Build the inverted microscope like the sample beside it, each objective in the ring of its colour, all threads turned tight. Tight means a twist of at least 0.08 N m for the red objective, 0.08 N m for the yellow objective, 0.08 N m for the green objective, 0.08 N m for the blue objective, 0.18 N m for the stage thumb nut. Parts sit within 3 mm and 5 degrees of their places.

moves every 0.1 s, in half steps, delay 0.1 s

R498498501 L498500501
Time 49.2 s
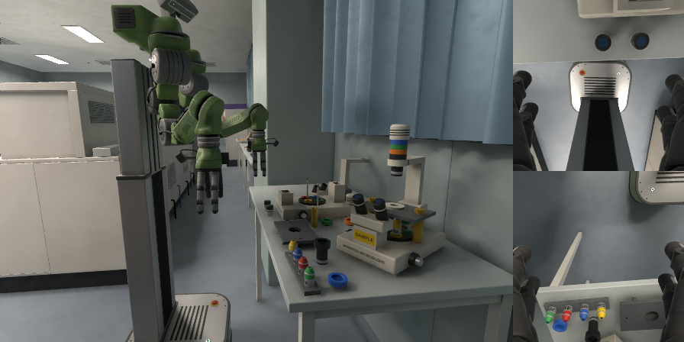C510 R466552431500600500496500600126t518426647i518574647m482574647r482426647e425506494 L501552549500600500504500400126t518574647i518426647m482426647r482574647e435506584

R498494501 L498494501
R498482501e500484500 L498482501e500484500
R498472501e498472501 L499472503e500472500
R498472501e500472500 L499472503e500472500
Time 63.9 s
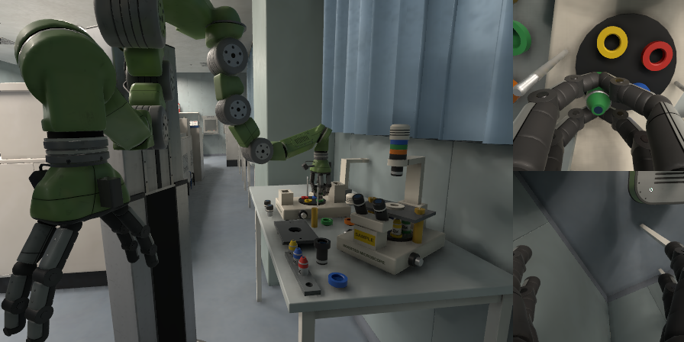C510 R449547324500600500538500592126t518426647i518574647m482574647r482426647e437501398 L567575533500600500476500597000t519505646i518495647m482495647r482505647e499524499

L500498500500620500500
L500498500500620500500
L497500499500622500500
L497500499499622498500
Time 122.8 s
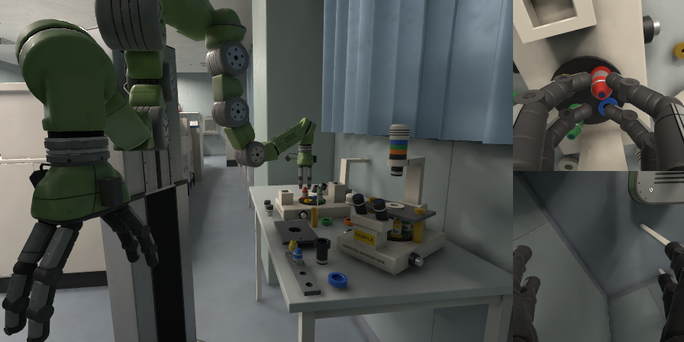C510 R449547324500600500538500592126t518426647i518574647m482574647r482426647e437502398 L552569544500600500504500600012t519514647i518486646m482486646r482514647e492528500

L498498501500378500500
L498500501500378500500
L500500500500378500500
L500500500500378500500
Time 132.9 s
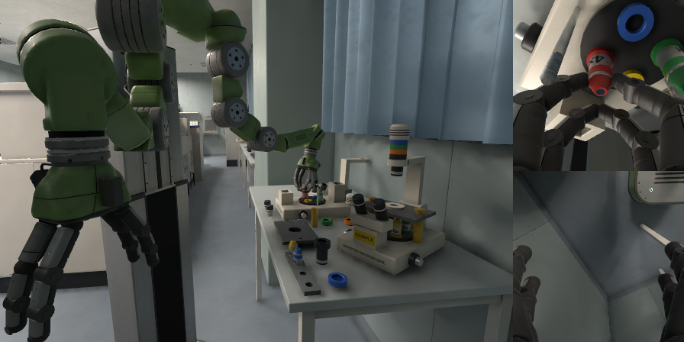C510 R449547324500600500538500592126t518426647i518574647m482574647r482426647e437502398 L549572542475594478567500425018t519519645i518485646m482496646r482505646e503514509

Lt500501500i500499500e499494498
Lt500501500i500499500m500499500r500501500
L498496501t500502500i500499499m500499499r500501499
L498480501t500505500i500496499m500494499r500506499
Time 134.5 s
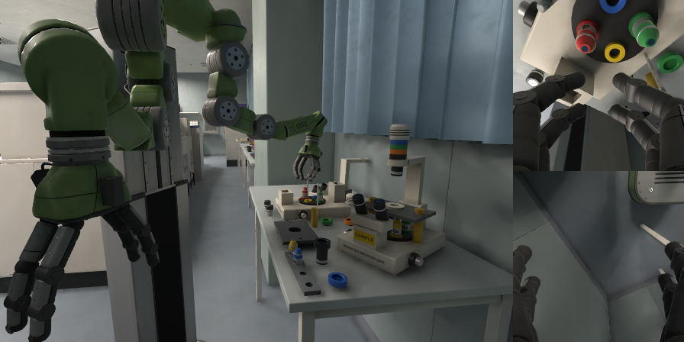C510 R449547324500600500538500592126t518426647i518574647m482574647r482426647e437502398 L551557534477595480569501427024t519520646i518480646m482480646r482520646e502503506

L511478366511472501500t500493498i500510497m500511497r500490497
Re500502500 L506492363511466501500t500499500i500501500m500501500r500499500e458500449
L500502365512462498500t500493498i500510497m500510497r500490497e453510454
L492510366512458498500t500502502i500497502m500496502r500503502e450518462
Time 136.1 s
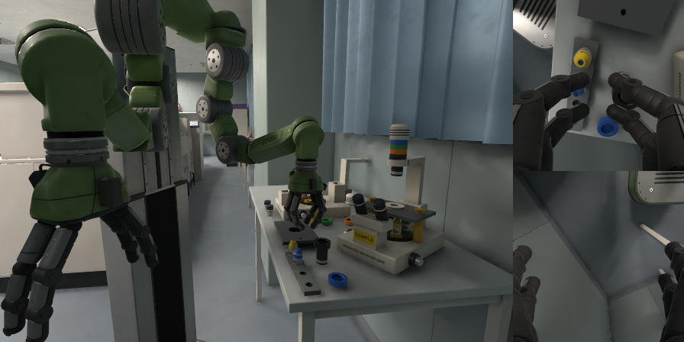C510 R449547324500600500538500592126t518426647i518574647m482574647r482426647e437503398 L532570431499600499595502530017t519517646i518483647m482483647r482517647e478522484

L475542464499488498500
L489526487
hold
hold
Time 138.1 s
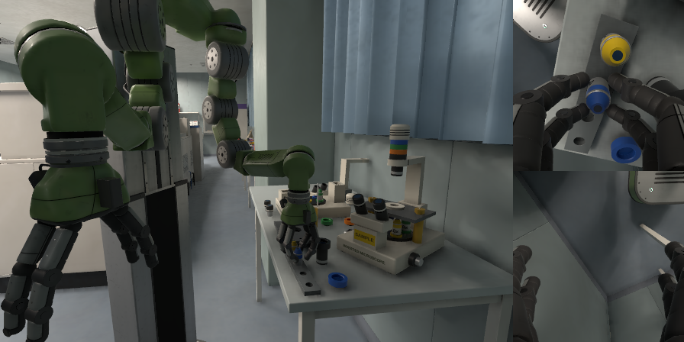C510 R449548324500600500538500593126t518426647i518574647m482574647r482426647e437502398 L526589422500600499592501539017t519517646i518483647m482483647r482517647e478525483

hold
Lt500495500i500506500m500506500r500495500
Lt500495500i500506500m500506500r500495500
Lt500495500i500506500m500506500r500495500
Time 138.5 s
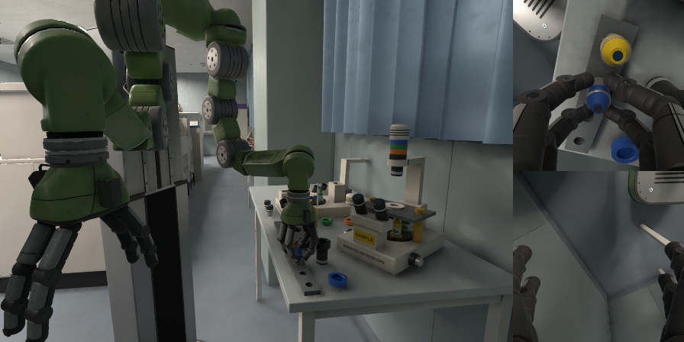C510 R449548324500600500538500592126t518426647i518574647m482574647r482426647e437502398 L526589422500600499592501539007t519511646i518488647m482489647r482512647e478525483

Lt500495500i500506500m500506500r500495500
Lt500495500i500505500r500495500
Lt500498499i500505498m500505498r500496498
Lt500492497i500513494m500513494r500488495
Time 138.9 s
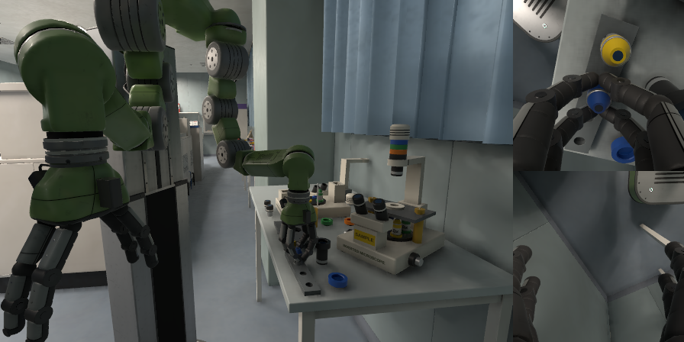C510 R449548324500600500538500592126t518426647i518574647m482574647r482426647e437502398 L526589422500600499592500539000t519506647i518493648m482493648r482508647e478525483

Lt500488494i500518491m500518491r500483492
Lt500487494i500519490m500519490r500481491
Li500519490m500519490
Lt499487494i500520490
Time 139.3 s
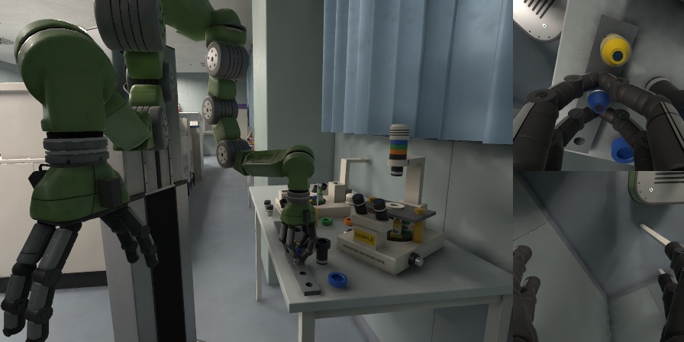C510 R449548324500600500538500592126t518426647i518574647m482574647r482426647e437502398 L526589422500600499592501539000t519505646i518495647m482495647r482506646e478525483

L501488502t499487493i500520489m500520489r500481490
L501468502i500521489m500521489
L511448520500494500500t500486493r500480490
L530434547500484500500i500521488r500480489
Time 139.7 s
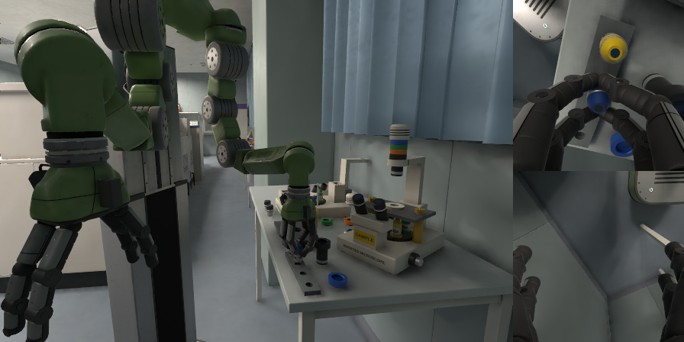C510 R449548324500600500538500592126t518426647i518574647m482574647r482426647e437502398 L526584422500600499592501539000t518505646i518495647m482495647r482506646e478525483

L545434574500470500500t500485492i500524487m500523487r500477488
L556438587500456500500t500483491i500525485m500525485r500476486
L562444598501446502500
L563448601501438502500
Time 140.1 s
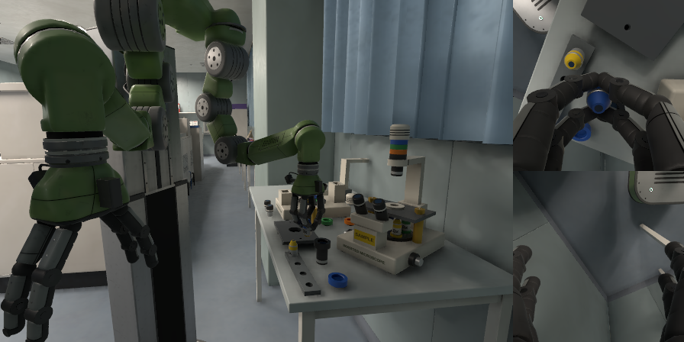C510 R449548324500600500538500592126t518426647i518574647m482574647r482426647e437502398 L535573435500600498583501556000t519505646i518495647m482495647r482506646e477522485

L561452602503430501500
L560454605503424501500
L560458606503420501500
L557460610503414501500
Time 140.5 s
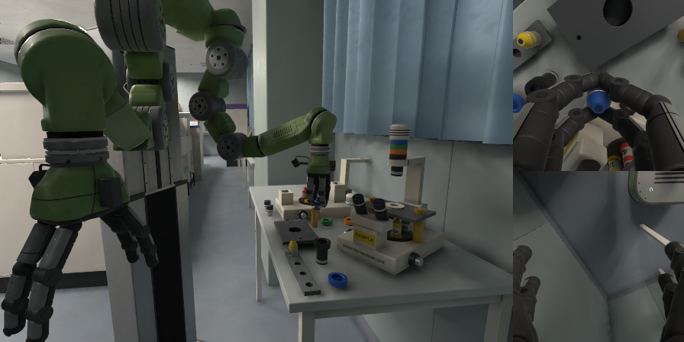C510 R449547324500600500538500592126t518426647i518574647m482574647r482426647e437502398 L549561458499600497540503592000t519505646i518495647m482495647r482506646e479519486

L554464613503410501500e537476503
L549470617503410501500
L546474620504408501500
L538480622505408503500
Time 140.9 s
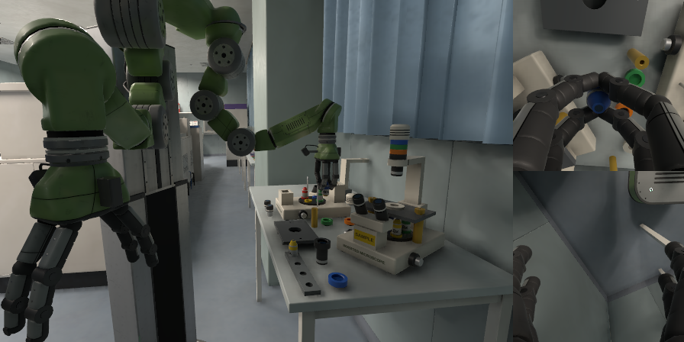C510 R449547324500600500538500592126t518426647i518574647m482574647r482426647e437501398 L560554482499600498477502597000t519505646i518495647m482495647r482506646e486515486

L534484623503410501500
L529492625502412499500
L523498627504414501500
L517506627504418501500
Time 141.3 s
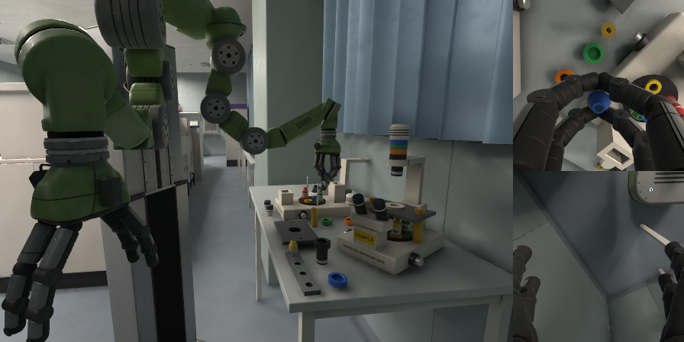C510 R449547324500600500538500592126t518426647i518574647m482574647r482426647e437501398 L566552504499600498428501569000t519505646i518495647m482495647r482506646e496515491

L508518626502424499500
L498532623502430499500
L488548611504438499500
L481564597504448499500
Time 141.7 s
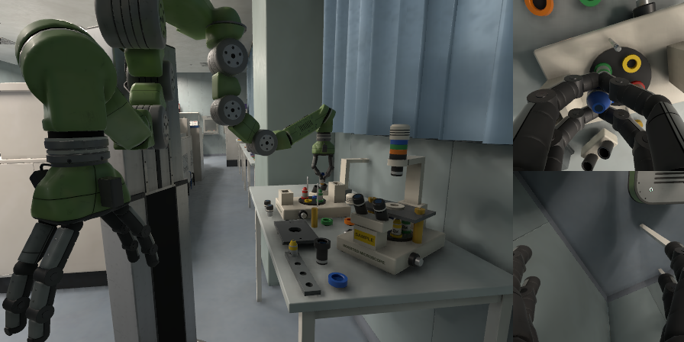C510 R449547324500600500538500592126t518426647i518574647m482574647r482426647e437501398 L569556531499600498402500521000t519505646i518495647m482495647r482506646e503517500

L481568569502462499500
L487556538502476499500
L492536515504488499500
L495516504503494497500
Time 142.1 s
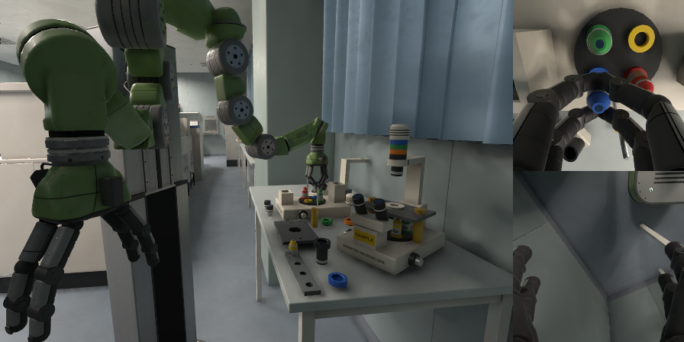C510 R449547324500600500538500592126t518426647i518574647m482574647r482426647e437501398 L566570546499600499400499491000t519505646i518495647m482495647r482506646e503521505

L497502499501498497500
hold
hold
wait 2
L497498499
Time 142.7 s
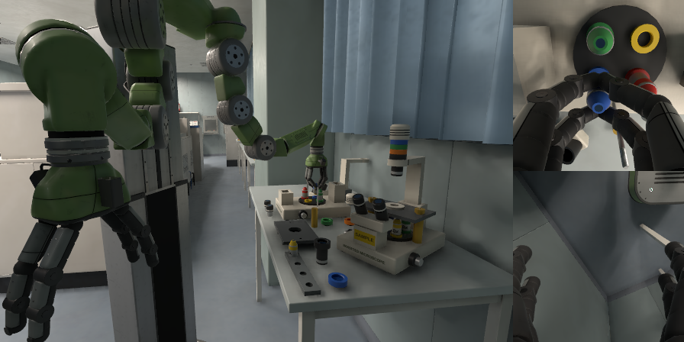C510 R449547324500600500538500592126t518426647i518574647m482574647r482426647e437501398 L565571546500600500401500489000t519505646i518495647m482495647r482506646e502522505

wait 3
L497506499499500498500
L497516499
L497516499499500498500
L497512499
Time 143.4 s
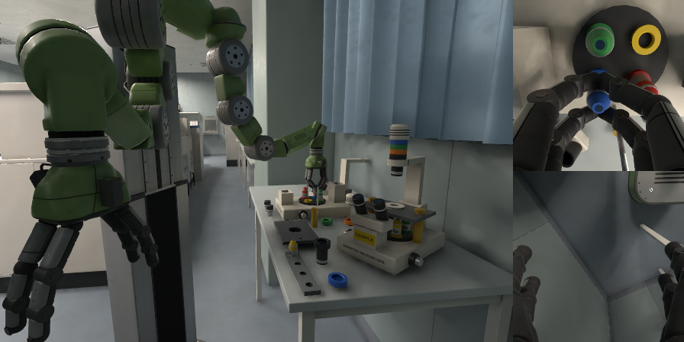C510 R449547324500600500538500592126t518426647i518574647m482574647r482426647e437501398 L565573546501600500401501489000t519505646i518495647m482495647r482506646e501523505

L497506499500500500500
L497504499501500502500
Lt499486493i500522488m500522488r500479489
Lt499488494i500520490m500519490r500482491
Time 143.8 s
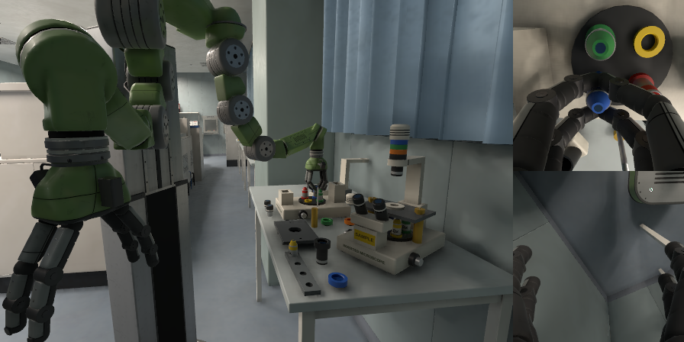C510 R449547324500600500538500592126t518426647i518574647m482574647r482426647e437501398 L565575546501600500401501489000t519505646i518495647m482495647r482506646e501523504

Lt500486493i500522488m500522488r500479489
Lt500484491i500524486m500524486r500477487
L498500501500508500500i500525485m500525485r500476486
L498500501500548500500
L498500501500592500500
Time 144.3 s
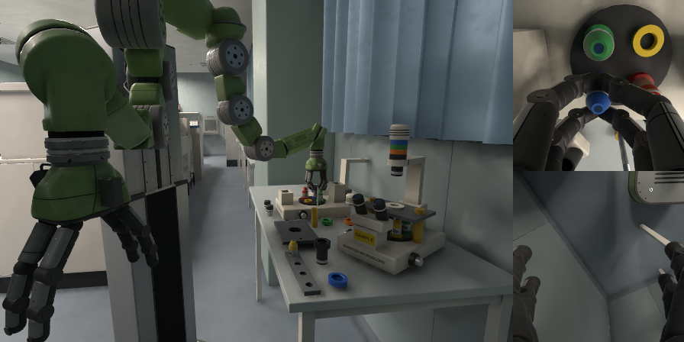C510 R449547324500600500538500592126t518426647i518574647m482574647r482426647e437501398 L565575546500600500400500491000t519505646i518495647m482495647r482506646e501523504

L498500501500614500500
L498500501500618500500
L498500501502620499500
L498500501502618499500
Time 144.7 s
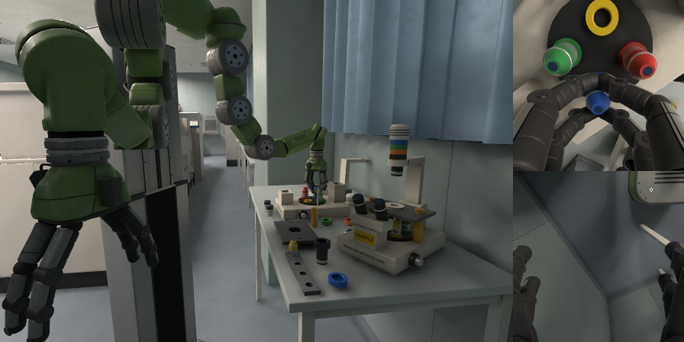C510 R449547324500600500538500592126t518426647i518574647m482574647r482426647e437501398 L565575546500600500428500569000t519505646i518495647m482496646r482506646e501522505

L498498501500620500500
L498498501500620500500
L497498499500618500500
L497498499500618500500
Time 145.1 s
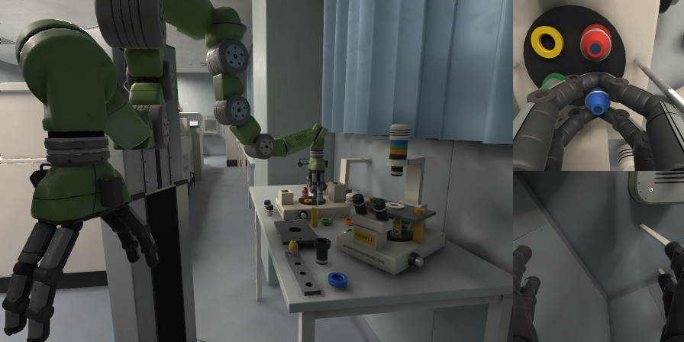C510 R449547324500600500538500592126t518426647i518574647m482574647r482426647e437501398 L566575546500600500506500600000t519505646i518495647m482496646r482506646e501521504

L497498499500620500500
L497498499500620500500
L497498499500620500500
L496498499500618500500
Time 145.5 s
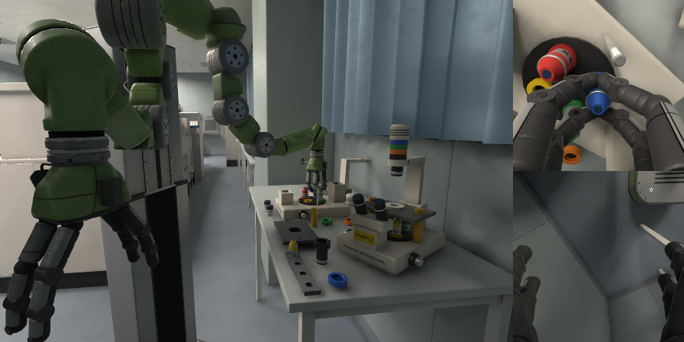C510 R449547324500600500538500592126t518426647i518574647m482574647r482426647e437501398 L566575546500600500573500568000t519505646i518495647m482496646r482506646e501519504

L496498501500620500500
L498498501500620500500
L497498499499620498500
L496498499499618498500
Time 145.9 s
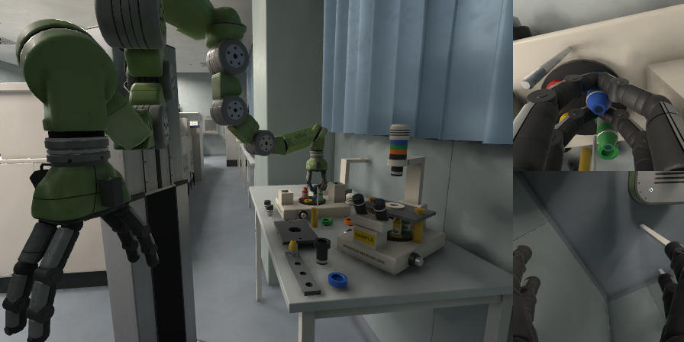C510 R449547324500600500538500592126t518426647i518574647m482574647r482426647e437501398 L565575546499600500597501478000t519505646i518495647m482496646r482506646e501518504

L496498501500618500500
L498498501500620500500
L497498499500620500500
L497498499500610500500
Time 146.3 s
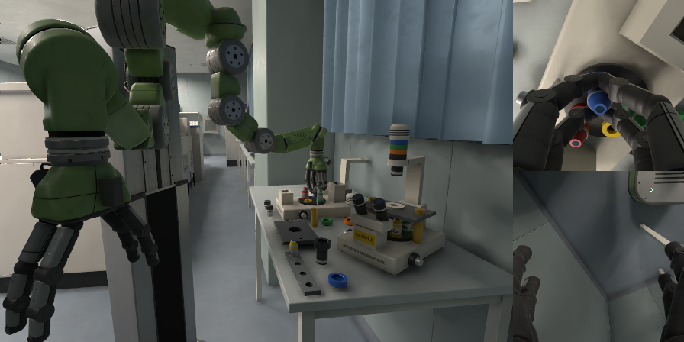C510 R449547324500600500538500592126t518426647i518574647m482574647r482426647e437501398 L565575546500600500555500417000t519505646i518495647m482496646r482506646e501516504

L497498499500572500500
hold
hold
L496498499500500500500
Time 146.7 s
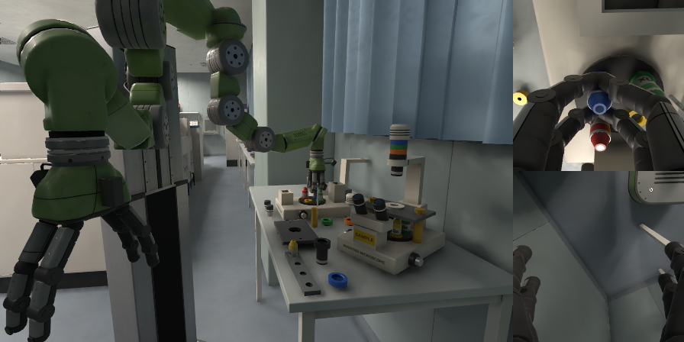C510 R449547324500600500538500592126t518426647i518574647m482574647r482426647e437501398 L565575546500600500505500400000t519505646i518495647m482496646r482506646e501514504

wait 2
L497488497m500524486
L498478494500492500500t499490494i500518490m500517490r500483491
L497470492500452500500t499501498i500503497m500502497r500497497
L498472494499408498500t500508500i500492500m500492500r500507500
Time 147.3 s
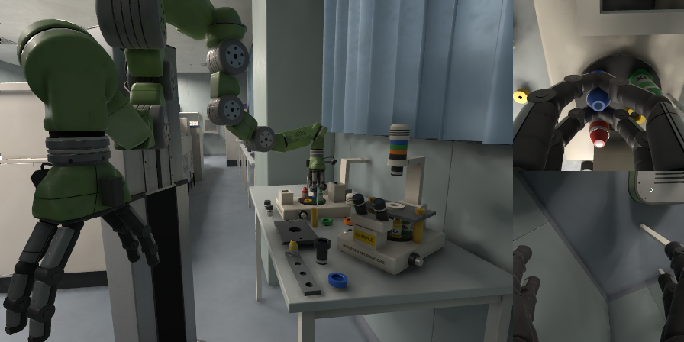C510 R449547324500600500538500592126t518426647i518574647m482574647r482426647e437501398 L565573546500600500507500400000t519505646i518495647m482495647r482506646e501514504

L499478496500386500500t500508501i500491500m500491500r500508501
L497486499500382500500r500507501
L498492501500382500500
L500498500500380500500
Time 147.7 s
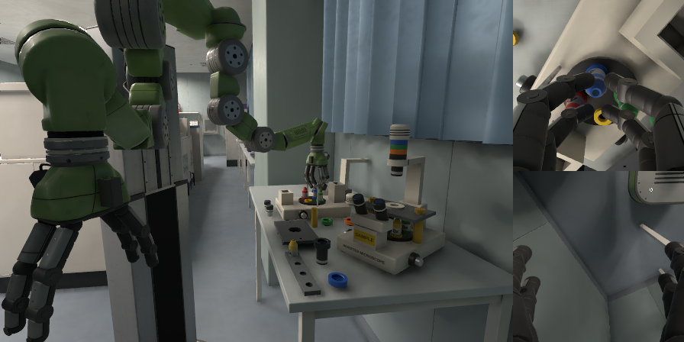C510 R449547324500600500538500592126t518426647i518574647m482574647r482426647e437501398 L565569545500600500573500431010t518513646i518487646m482487646r482512646e501515504

L500498500500380500500
L497498499500382500500
L498498501500382500500
L498500501500382500500
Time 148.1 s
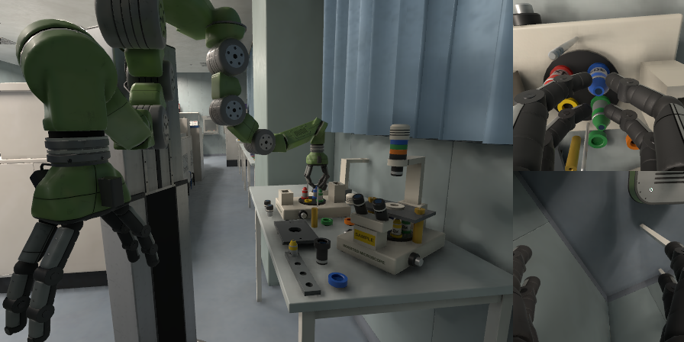C510 R449547324500600500538500592126t518426647i518574647m482574647r482426647e437501398 L566569545500600500599500511012t518514647i518486646m482486646r482514646e501517504

L498498501500382500500
L497498499500382500500
L497500499500380500500
L498498501500382500500
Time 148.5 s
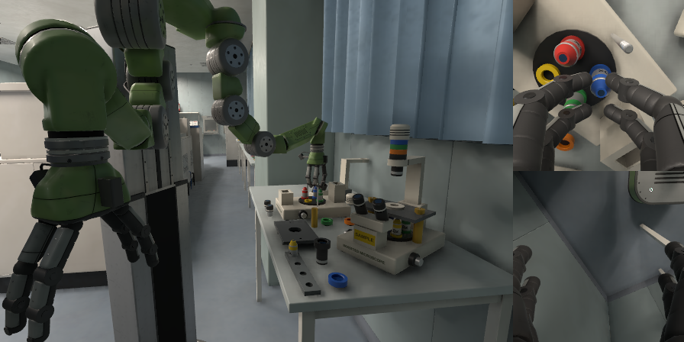C510 R449547324500600500538500592126t518426647i518574647m482574647r482426647e437501398 L565569545500600500556500583012t518514647i518486646m482486646r482514646e501519504

L498498501500382500500
L497498499500382500500
L499498498500382500500
L498500501500382500500
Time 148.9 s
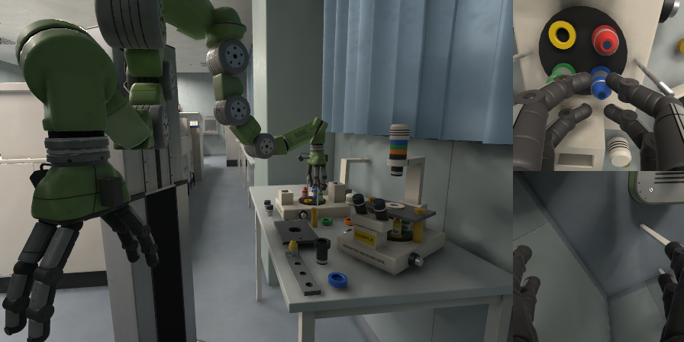C510 R449547324500600500538500592126t518426647i518574647m482574647r482426647e437501398 L565569545500600500474500596012t518514647i518486646m482486646r482514646e502521504

L498500501500380500500
L497498499500380500500
L497498499500382500500
L498498501499382498500
